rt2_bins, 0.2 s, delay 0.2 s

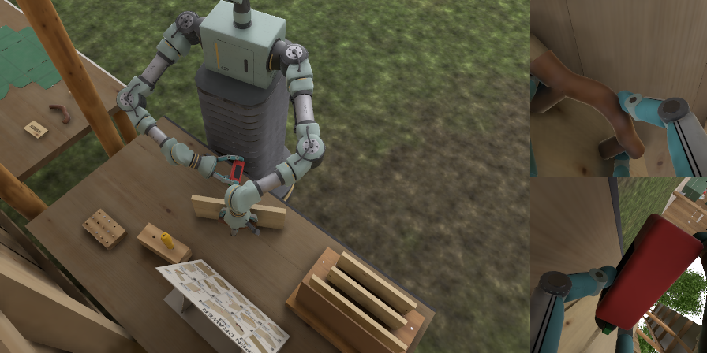R 394 123 823, -23 87 -43, -14 41 90, 82, tips 0 -9 144, 66 41 147, -47 38 151. L 597 240 842, 3 -8 -100, 98 20 1, 84, tips 0 5 145, 57 -41 147, -67 -33 148. Base. Camera 1077 547 2141, -48 -20 -86, -41 91 2

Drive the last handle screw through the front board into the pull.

0 125 127 127 128 129 129 135 128 128 128 128 128 128 128 128 128 130 129 128 129 129 135 130 128 128 128 128 128 128 128 128 128 128 128 128
